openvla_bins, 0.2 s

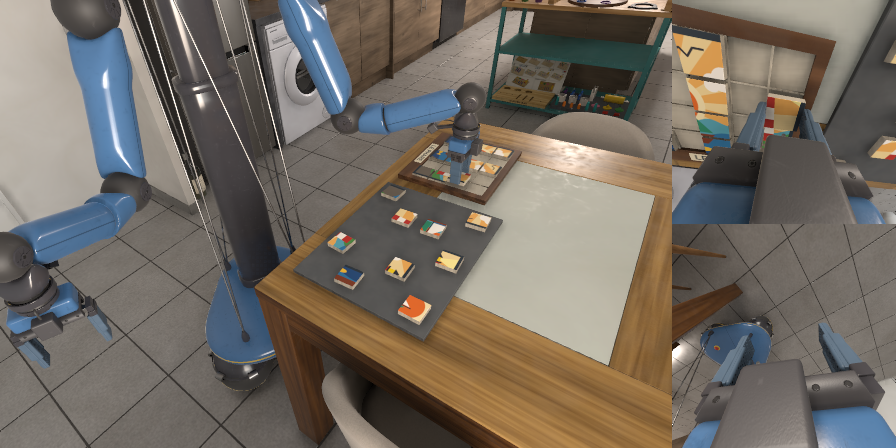R -474 219 730, 8 77 64, -87 37 -33, 94. L 351 -141 1138, 8 77 64, -60 55 -59, 49. Base. Camera 1452, -8 -77 -64

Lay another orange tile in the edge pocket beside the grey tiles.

128 128 128 128 128 128 255 128 132 132 128 128 128 97 128 128 128
